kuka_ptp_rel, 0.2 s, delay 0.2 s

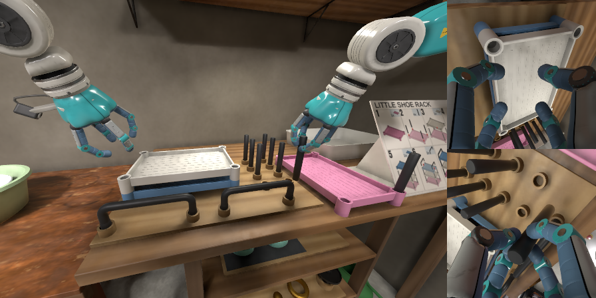R joints 62 94 -67 130 -107 56 87, 430 -347 166, 43 12 -89, -81 48 -33, 13, tips 0 -10 122, 16 0 122, 0 17 122, -11 0 122. L joints 90 44 -82 98 -107 59 115, 553 72 180, 42 -26 -87, 76 62 18, 50, tips 0 32 123, 32 0 123, 0 -32 123, -32 0 123. Torso joints 407. Base. Head -21 20. Camera 164 -33 280, 88 -34 -34, -36 -93 0

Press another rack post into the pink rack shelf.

R: PTP_REL {A1 -1.84, A2 3.88, A3 -0.53, A4 -1.61, A5 10.41, A6 -3.48, A7 -19.25}
R: GRIP(0.4)
R: SET_index({index_x -0.1, index_y 1.0, index_z -1.0})
R: SET_middle({middle_x 1.0, middle_y 0.0, middle_z -1.0})
R: SET_ring({ring_x 0.0, ring_y 1.0, ring_z -0.8})
L: GRIP(50.5)
